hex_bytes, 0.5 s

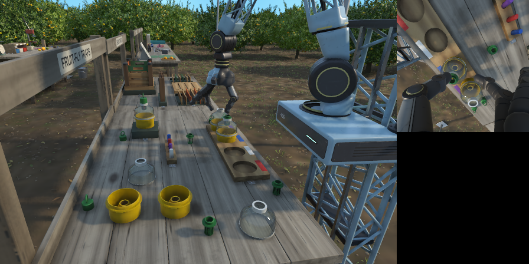R 98 334 1081, -1 100 2, -90 -2 44, 51, tips 0 -38 176, 30 123 159, 0 36 178, -30 124 158. Base. Camera 518, 1 39 92, 100 -1 0

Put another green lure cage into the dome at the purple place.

A11C1BAE8829800879AA180080080080080080080080080080080C7F2800800800
